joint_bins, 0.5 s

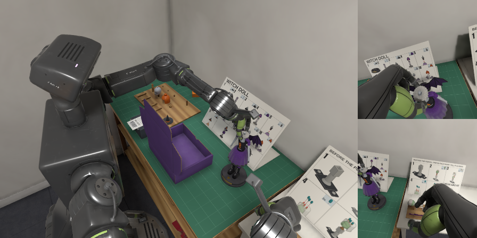R joints 50 83 -33 107 99 -62 31, 463 -343 344, 1 48 -87, 100 0 1, 17, tips 15 24 124, 16 69 126, 6 43 75, -10 40 66, -21 39 60. L joints 100 6 -96 78 61 -86 111, 590 -35 292, 13 -20 -97, -84 -54 -1, 20, tips 15 -23 124, 16 -70 125, 7 -45 63, -11 -42 56, -22 -42 51. Torso joints 459. Base. Camera 142 -552 954, 24 70 -68, 94 -33 -1

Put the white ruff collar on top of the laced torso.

128 128 128 128 128 128 128 44 128 128 128 128 128 128 128 128 128 128 128 128 128 128 128 126 128 127 129 126 129 130 12 128 130 129 128 126 128 128 128 128 128 128 128 128 128 128 128 128 128 128
